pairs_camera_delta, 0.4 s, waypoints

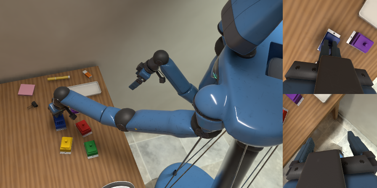R -29 -70 1847, -54 43 72, 32 -69 65, 94. L -409 96 1786, -28 41 87, 77 -44 46, 10. Camera 1497, 7 -66 -74

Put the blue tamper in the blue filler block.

R: position x=+0 y=+0 z=+0 | L: position x=+2 y=+7 z=+4 grip=-10
